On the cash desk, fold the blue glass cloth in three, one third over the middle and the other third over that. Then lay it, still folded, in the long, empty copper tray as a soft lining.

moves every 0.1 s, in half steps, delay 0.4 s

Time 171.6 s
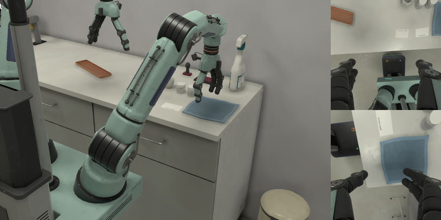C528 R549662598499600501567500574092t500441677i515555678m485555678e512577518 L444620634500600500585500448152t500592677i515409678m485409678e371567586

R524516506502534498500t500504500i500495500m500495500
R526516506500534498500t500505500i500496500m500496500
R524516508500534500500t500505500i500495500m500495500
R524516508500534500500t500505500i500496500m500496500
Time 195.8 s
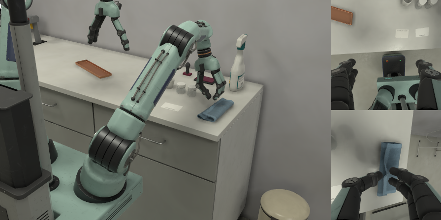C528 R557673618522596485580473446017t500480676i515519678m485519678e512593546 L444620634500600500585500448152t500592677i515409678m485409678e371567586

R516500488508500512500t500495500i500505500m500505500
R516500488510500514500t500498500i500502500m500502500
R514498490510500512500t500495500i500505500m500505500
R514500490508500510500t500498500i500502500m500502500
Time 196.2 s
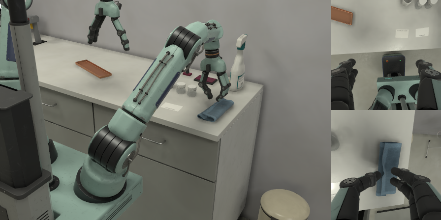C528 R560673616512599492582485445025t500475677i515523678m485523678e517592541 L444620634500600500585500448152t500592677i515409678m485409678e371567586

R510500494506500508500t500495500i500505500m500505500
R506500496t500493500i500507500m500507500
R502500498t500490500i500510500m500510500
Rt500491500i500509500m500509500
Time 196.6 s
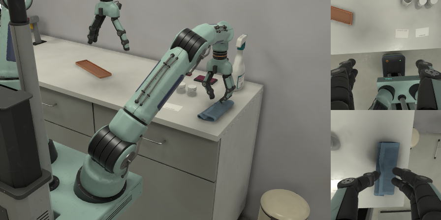C528 R563673614503600498583496444034t500471677i515527678m485527678e522593536 L444620634500600500585500448152t500592677i515409678m485409678e371567586

hold
R500500500500500502500
hold
R500500500500500500500i500501500
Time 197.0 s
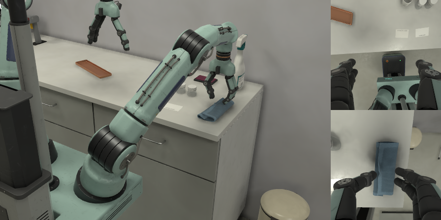C528 R564673613501600500583500444050t500463677i515535678m485535678e524593534 L444620634500600500585500448152t500592677i515409678m485409678e371567586

R500500498 L502500500
R498498494 L506502498t500499500i500501500m500501500
R498496486 L516508496502500498500t500497500i500503500m500503500
R498492476 L532514492t500496501i500503501m500503501
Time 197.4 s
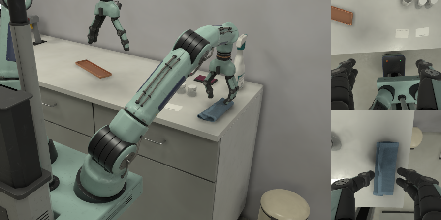C528 R564673613500600500583500444058t500459677i515539678m485539678e524594535 L444620634500600500585500448152t500592677i515409678m485409678e371567586

R498488466 L544520488504500498500t500499500i500501500m500501500
R496486454 L556524486506502496500t500498500i500502500m500502500
R496482444e498472448 L562528485506502494500t500493503i500506502m500506502
R495478436 L564528485506502494500t500501500i500499500m500499500
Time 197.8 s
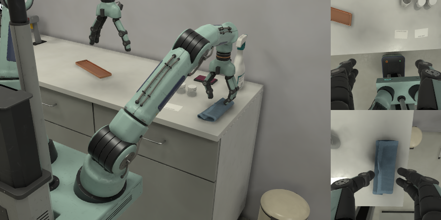C528 R564672611500600500583500444058t500459677i515539678m485539678e524592533 L446621633501600501585500448152t500590677i515412678m485412678e371567586

R495478428 L566528487506500494500t500499499i500501499m500501499
R493474420 L566528485506500494500t500499498i500502499m500502499
R493472412 L564528485506500494500t500496499i500505499m500505499
R493470408 L564528485506502494500t500496500
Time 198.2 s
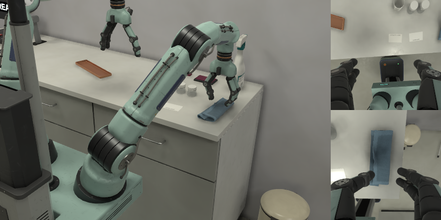C528 R564669601500600501583500444058t500459677i515539678m485539678e523587524 L458627631503600504585500447148t500586678i515415679m485415679e377568587

R493470406 L566530485506502494500t500496500i500504500m500504500
R493470404 L564530485506502494500i500505500m500505500
R493468402 L564528487506500494500t500496500
R491468402 L564528485506500494500i500504500m500504500
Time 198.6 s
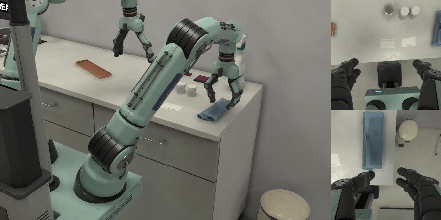C528 R562664586500600501583500444058t500459677i515539678m485539678e519579510 L471632628506600508585499447145t500584677i515417678m485417678e385569588

R491470404 L566530485506502494500t500496500i500504500m500504500
R493472410 L566528485506502492500t500494500i500504500m500504500
R493472414 L564528485506502492500t500496500i500504500m500504500
R493474420 L564528487506500494500t500494500i500504500m500504500
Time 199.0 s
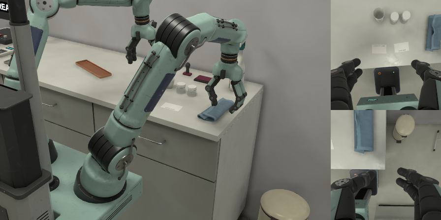C528 R561657563501600501583500444058t500459677i515539678m485539678e511571494 L486639625509599513584499447133t500579677i515423678m485423678e394572588

R495476428 L566530487506500494500t500497500i500505500m500505500
R497480436 L566530485506502494500t500495500i500505500m500505500
R496484444 L564528485506502494500t500493500i500505500m500505500
R494486454 L564528485506502494500t500493499i500505500m500505500e546526496
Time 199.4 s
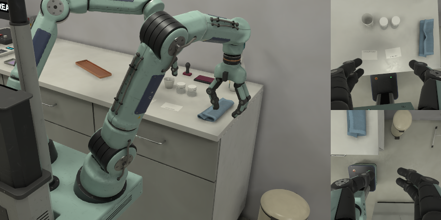C528 R560652546500600501583500444058t500459677i515539678m485539678e501567481 L499644622513598516584498446124t500574677i515427678m485427678e404575588

R496488464 L564530487506500494500t500493500i500505500m500505500e546528496
R500492478 L566530487506500494500t500495500i500505500m500505500e546530492
R500496488 L564528487506502494500t500499500i500505500m500505500
L566528485506502494500i500505500m500505500
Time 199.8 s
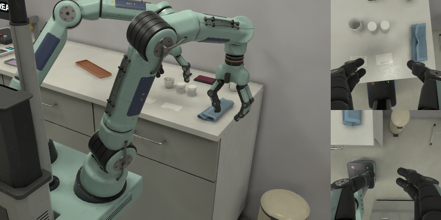C528 R559647531500600501583500444058t500459677i515539678m485539678e493565473 L514651619517596520583497445111t500567677i515433678m485433678e415580586

L566530487506500492500t500498500i500505500m500505500
L566530487506500492500t500498500i500505500m500505500
L564528487506502494500t500495500i500505500m500505500
L564528485506502494500t500497500i500505500m500505500
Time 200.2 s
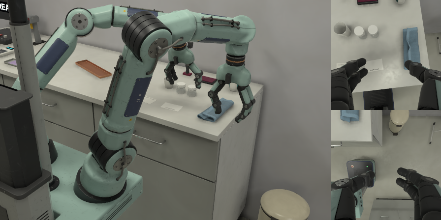C528 R559646527500600501583500444058t500459677i515539678m485539678e490565470 L527657617520595524583497444101t500562677i515438678m485438678e426587585

L566530485506502494500t500495500i500505500m500505500
L566530487506502494500t500493500i500505500m500505500
L562528487506500494500t500491500i500505500m500505500
L556524486506500494500t500501500i500501500m500501500
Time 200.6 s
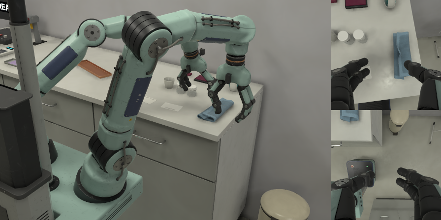C528 R559646527500600500583500444058t500459677i515539678m485539678e490565470 L541663614523593527583496444094t500560677i515444678m485444678e437596581

L546520488t500493499i500508499m500508499
L532514492504502496500t500498500i500502500m500502500
L518508498t500496500i500503500m500503500
L506502500i500499500m500499500
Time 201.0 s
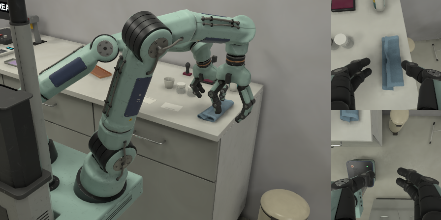C528 R559646527500600500583500444058t500459677i515539678m485539678e490565470 L556670611527591531582495443079t500551677i515450678m485450678e448608576

Lt500499500
hold
hold
L498502502496500500500
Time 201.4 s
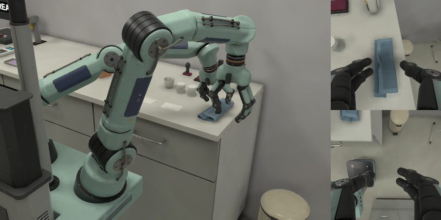C528 R559646527500600500583500444058t500459677i515539678m485539678e491565470 L562673610529590533582495442073t500549677i515453678m485453678e454617573

L498508502494500500500t500502500i500498500m500498500
L496516504490500500500
L494522502486500500500
L494526502488500500500
L496530502492500500500t500501500
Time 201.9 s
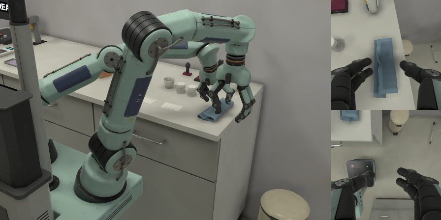C528 R559646527500600500583500444058t500459677i515539678m485539678e491565470 L562673609529590533581495442073t500548677i515453678m485453678e454617573

L498528498
L498524498
L498518500
L500510502
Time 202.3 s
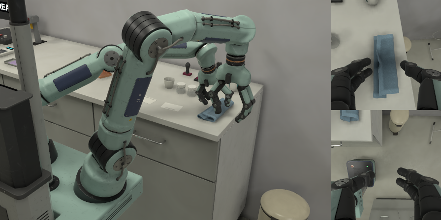C528 R559646527500600500583500444058t500459677i515539678m485539678e491565470 L561677610529592525582490443076t500550677i515451678m485451678e454618577

hold
L500502500
Lt500498500i500502500m500502500
Lt500495500i500505500m500505500
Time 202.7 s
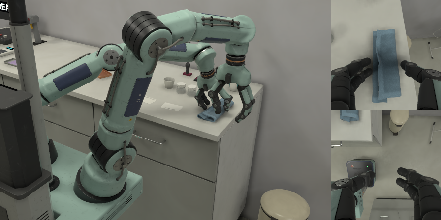C528 R559646527500600500583500444058t500459677i515539678m485539678e491565470 L561682610529593524582489443077t500550677i515451678m485451678e453617578

hold
Lt500495500i500505500m500505500
Lt500495500i500505500m500505500
Lt500495500i500505500m500505500
Lt500495500i500505500m500505500
